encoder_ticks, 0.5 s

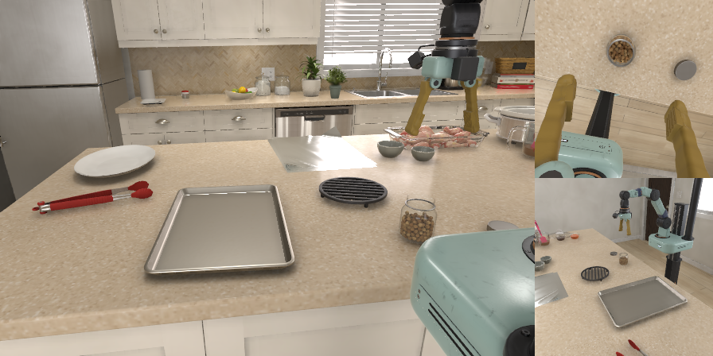R joints 4 23 74 0 83 -4, 376 -22 236, 0 0 -100, 0 -100 0, 100. Torso joints 819. Camera -205 369 375, 93 -11 -35, -12 -99 -2
2093,2312,2886,2048,2994,2004,100,819

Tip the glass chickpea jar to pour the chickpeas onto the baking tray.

2094,2311,2856,2048,3025,2003,100,768
